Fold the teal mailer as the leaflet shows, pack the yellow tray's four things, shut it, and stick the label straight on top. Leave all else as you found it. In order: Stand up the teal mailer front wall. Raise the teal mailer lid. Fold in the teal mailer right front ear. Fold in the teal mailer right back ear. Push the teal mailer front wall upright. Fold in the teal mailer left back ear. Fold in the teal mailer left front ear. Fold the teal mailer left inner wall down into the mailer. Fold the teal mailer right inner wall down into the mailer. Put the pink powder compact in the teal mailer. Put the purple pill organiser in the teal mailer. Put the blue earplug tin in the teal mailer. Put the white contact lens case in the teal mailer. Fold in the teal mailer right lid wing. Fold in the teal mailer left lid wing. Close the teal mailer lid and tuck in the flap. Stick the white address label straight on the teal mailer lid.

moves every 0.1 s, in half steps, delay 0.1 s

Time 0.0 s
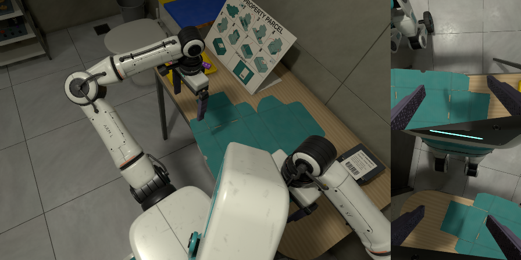C558 R563671301500600500442500581128e607632247 L505674383500600500442500581128e437628359

hold
R500494500 L500494500
R500482500e500482500 L500482500e500482500
R500466500e500464500 L500466500e500464500
R500454500e500456500 L500454500e500456500
R500448500e497454499 L500448500e502454499
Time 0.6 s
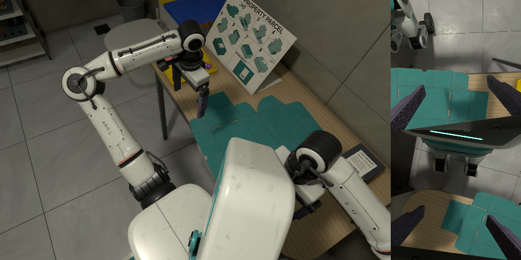C558 R563665301500600500442500581128e607627247 L505669383500600500442500581128e437624359

R500454500e498456501 L500452500e502456499
R500460500e500460500 L500458500e500458500
R500466500e503462501 L500468500e498462501
R500480500e504474499 L500482500e497474502
R500496500
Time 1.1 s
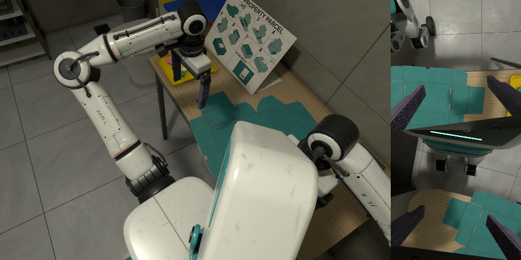C558 R563653301500600500442500581128e607614247 L505657383500600500442500581128e437611359

hold
hold
hold
hold
L501500502
L502502503502500499500
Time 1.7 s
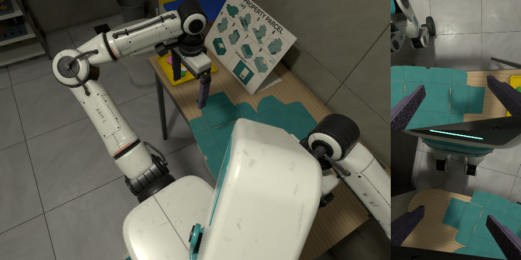C558 R563653301500600500442500581128e607614247 L505657383500600500442500581128e437611359

L507504507505500497500
L513504513508500494500
L519506518509500492500
L526508521512500489500
L531508528515500487500e493502497
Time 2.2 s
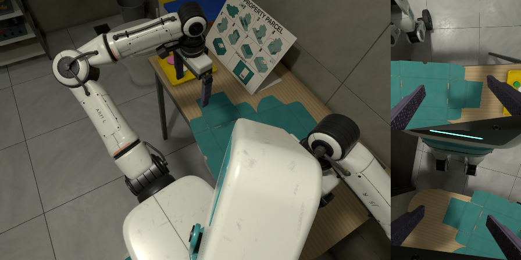C558 R563653301500600500442500581128e607614247 L509658387505600507442498581128e436612360

L536504531518500483500e492502496
L542502534521502481500e493508500
L551500536524504479500e492512503
L556496537527506475500e491514501
L561488534528508474500e491514501
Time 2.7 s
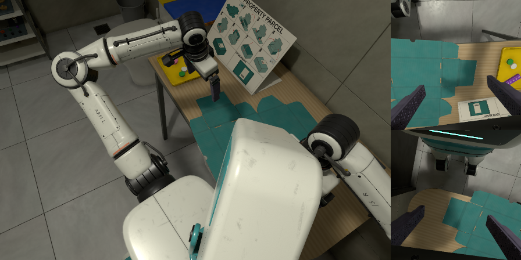C558 R563653301500600500442500581128e607614247 L519659395520595524442492581128e435613360

L566480530529510471500e491514501
L574472525531514467500e489516502
L580462516533518466500e489516502
L583452502533522463500e491520504
L586446488532528462500e491522504
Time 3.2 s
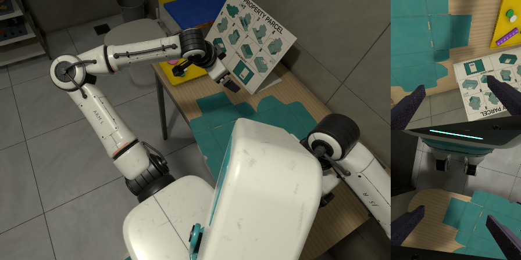C558 R563653301500600500442500581128e607614247 L538653402548575544449484584128e433617360

L585436476536532461500e491522504
L580432468540534463500e492522506
L567432467544534468500e493518504
L550442478548530478500e495514503
L535454491550526485500e497510502
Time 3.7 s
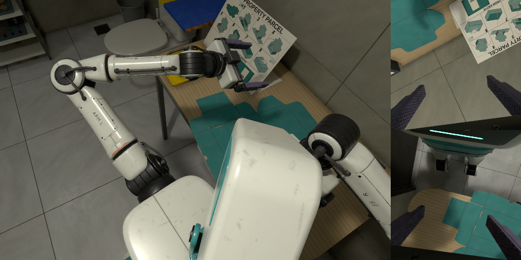C558 R563653301500600500442500581128e607614247 L560636396581537545467466588128e431621361

L527466497551522490500e497508502
L523472492552522494500e498510504
L523474477554526495500e499514506
L521474457559532494500e496522508
L519474432562540495500
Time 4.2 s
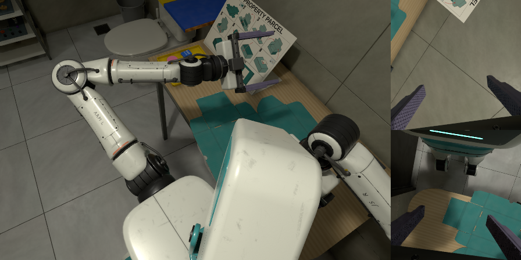C558 R563653301500600500442500581128e607614247 L568626393593509535482428567128e430623362

L516480412563546494500
L510494397566548494500
L504514387567548496500e503548519
L495534385568550498500
L488556392570548501500
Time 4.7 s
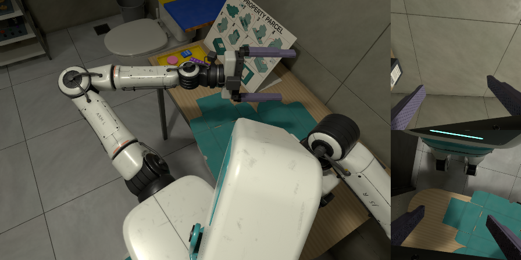C558 R563653301500600500442500581128e607614247 L572624367600495493496401516128e430634366

L482574401570548504500e513540520
L474590411568546505500e516546520
L469604429568544508500e521540520
L469610446567542510500e523534520
L468616466567540513500
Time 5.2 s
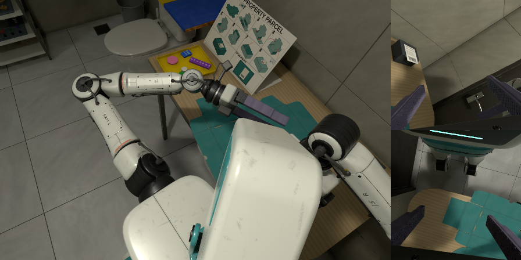C558 R563653301500600500442500581128e607614247 L566646341586518453492413452128e434645371

L464618483565538514500
L465614502565536514500
L467604515565534514500e532524519
Re502496499 L473590528564532513500e534518518
L477574534566534509500e538516520
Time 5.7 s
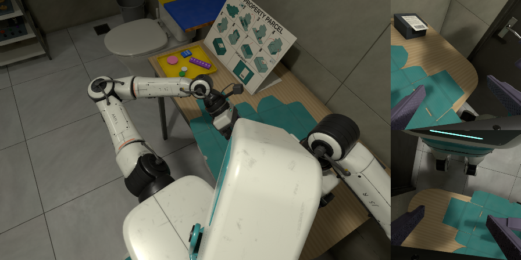C558 R563653301500600500442500581128e607614247 L557677338563560451476455414128e441652376

L486554541567538506500e546516522
L496532544566540501500e548512521
L505514543562540499500e554506519
L508500540558536500500e553502518
L512490540555530499500e546492515
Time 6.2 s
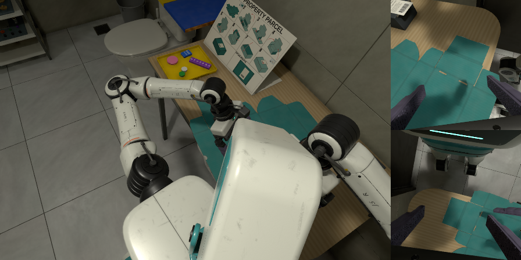C558 R563653301500600500442500581128e607614247 L554690349547585478444510418128e453656381

L512486540550526500500e539490512
L512482535544524502500e538490510
L511480531537520502500e536492507
L510478529533514502500e529492507
L510480525529512500500e524488503
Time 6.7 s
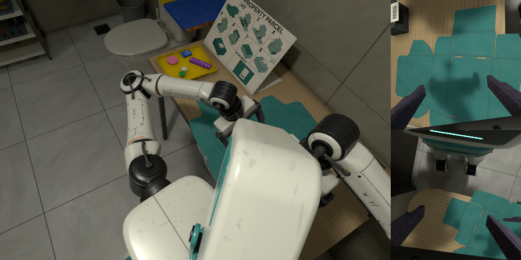C558 R563653301500600500442500581128e607614247 L558685360545589509426543449128e466653385

L508484519523510502500
L504486514517506500500
L504490509512504499500
L501496504506502501500
L501498502
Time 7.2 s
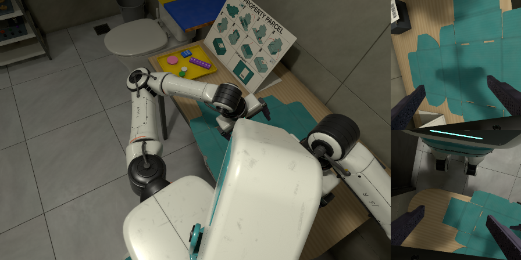C558 R563653301500600500442500581128e607614247 L559681364545587521422550462128e469651385

hold
L500500500
hold
B500500501
B500500504
B500500511
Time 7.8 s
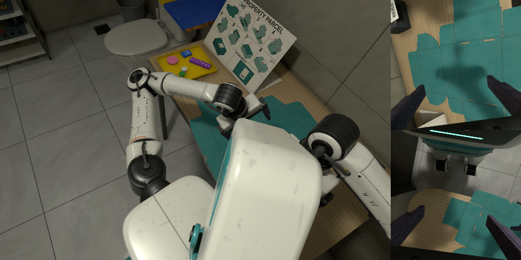C558 R563653301500600500442500581128e607614247 L559681365545587522422550462128e469651385

B499500518
B499500525
L498500501 B499500531
L498500501 B499500537
R498500501 B498500543
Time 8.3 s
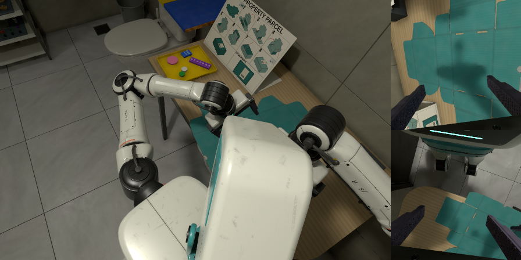C558 R558653306500600500434500576128e607614255 L548681369543587526426550455128e458651382

B498500549
B498500555
B498500559
L498500501 B498500563
B498500568
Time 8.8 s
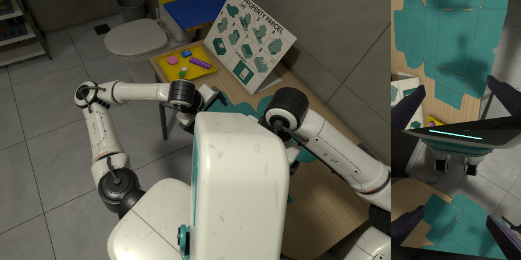C558 R543653316500600500419500558128e602614279 L519681376536587535438550439128e426651366

B498500572
B497499575
B497499577
B497500579
B497500580
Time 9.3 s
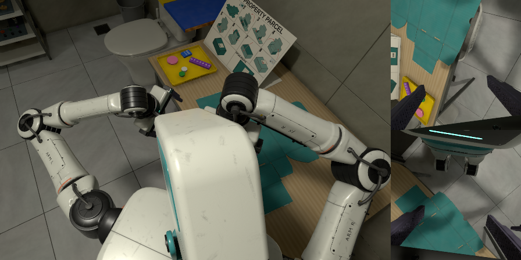C558 R524653323500600500406500535128e592614300 L485681374526587543456550425128e401651344

R498500501 B497500582
B498500582
B498500582
B497500581
B497500579
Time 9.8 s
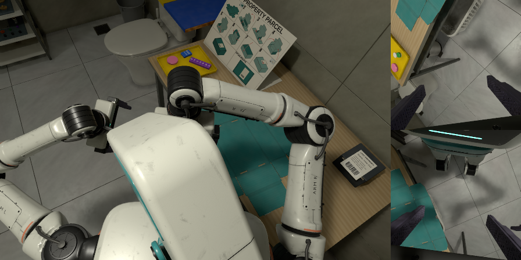C558 R499653325500600500400500504128e571614325 L446681361511587549482550415128e377651306

B497499577
B497499575
B498500573
B498500569
B498500565
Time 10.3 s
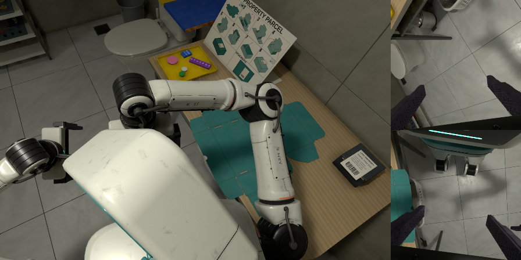C558 R477653319500600500403500475128e546614340 L416681338496587550508550414128e366651264

B498500560
B498500555
B498500550
B498500545
B499500539
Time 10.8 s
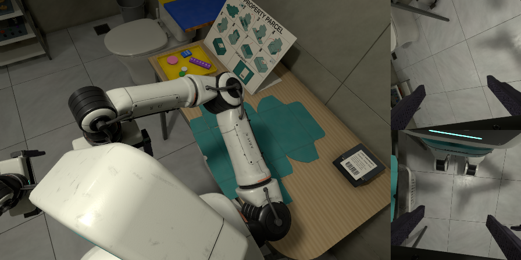C558 R463653311500600500411500454128e524614346 L399681316485587548526550417128e365651232

R501500502 L501500502 B499500532
R501500502 B499500526
B499500520
B500500513
R501500502 L501500502 B500500506
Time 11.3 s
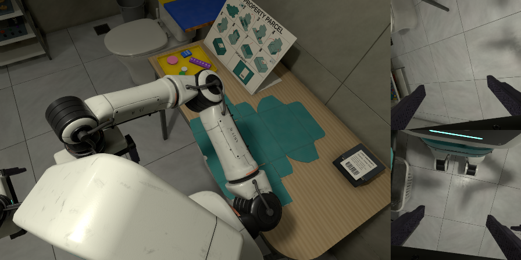C558 R456653306500600500417500445128e512614348 L392681304480587546535550421128e368651215

B504500501
B512500500
B523500500
B533500500
B542500500
